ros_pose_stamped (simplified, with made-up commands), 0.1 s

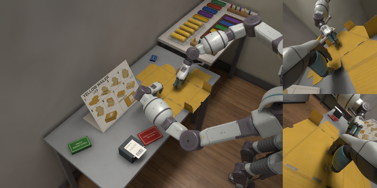R 701 -168 24, 8 0 -100, 16 99 1, 45, tips 21 25 153, 30 91 155, 6 90 155. L 799 22 52, 8 -35 -93, 16 93 -34, 29, tips 21 -32 153, 30 -82 155, 6 -82 154. Base. Camera 242 1212 1528, 33 -57 -75, -87 -50 0
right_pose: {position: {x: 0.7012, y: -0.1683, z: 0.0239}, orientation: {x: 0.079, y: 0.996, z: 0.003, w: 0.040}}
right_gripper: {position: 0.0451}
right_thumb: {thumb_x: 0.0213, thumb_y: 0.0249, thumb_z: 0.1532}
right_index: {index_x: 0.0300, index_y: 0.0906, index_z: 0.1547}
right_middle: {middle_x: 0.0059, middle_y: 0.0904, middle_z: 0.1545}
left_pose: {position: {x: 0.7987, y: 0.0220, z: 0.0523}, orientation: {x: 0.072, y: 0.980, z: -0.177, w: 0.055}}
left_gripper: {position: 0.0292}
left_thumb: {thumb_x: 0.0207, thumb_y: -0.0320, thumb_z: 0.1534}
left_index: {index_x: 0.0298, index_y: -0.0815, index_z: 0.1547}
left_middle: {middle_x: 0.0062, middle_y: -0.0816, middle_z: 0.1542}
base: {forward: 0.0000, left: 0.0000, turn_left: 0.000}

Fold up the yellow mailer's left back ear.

right_pose: {position: {x: 0.7010, y: -0.1698, z: 0.0056}, orientation: {x: 0.076, y: 0.996, z: 0.011, w: 0.041}}
right_gripper: {position: 0.0474}
right_thumb: {thumb_x: 0.0194, thumb_y: 0.0246, thumb_z: 0.1538}
right_index: {index_x: 0.0300, index_y: 0.0936, index_z: 0.1557}
right_middle: {middle_x: 0.0060, middle_y: 0.0899, middle_z: 0.1542}
left_pose: {position: {x: 0.7994, y: 0.0106, z: 0.0677}, orientation: {x: 0.073, y: 0.980, z: -0.180, w: 0.053}}
left_gripper: {position: 0.0134}
left_thumb: {thumb_x: 0.0225, thumb_y: -0.0413, thumb_z: 0.1514}
left_index: {index_x: 0.0297, index_y: -0.0808, index_z: 0.1547}
left_middle: {middle_x: 0.0062, middle_y: -0.0811, middle_z: 0.1542}
base: {forward: 0.0001, left: -0.0001, turn_left: -0.001}
